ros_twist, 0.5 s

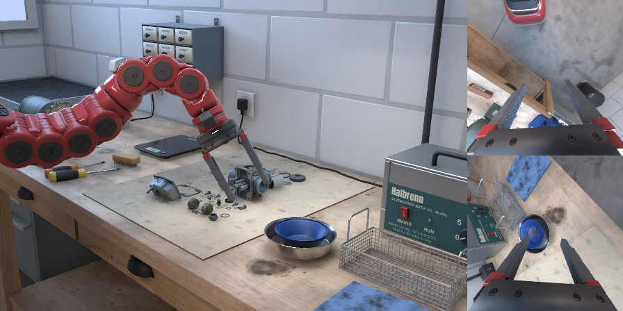R 204 -808 143, -22 -49 -84, -2 87 -50, 66. L 655 169 217, 0 0 -100, 0 100 0, 80. Camera -819 -814 526, 95 3 -30, 3 -100 0

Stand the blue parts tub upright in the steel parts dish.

right_twist: {linear: {x: -0.001, y: 0.002, z: 0.002}, angular: {x: 0.00, y: 0.00, z: 0.00}}
right_gripper: {position: 0.080}
left_twist: {linear: {x: 0.000, y: 0.000, z: 0.000}, angular: {x: 0.00, y: 0.00, z: 0.00}}
left_gripper: {position: 0.080}
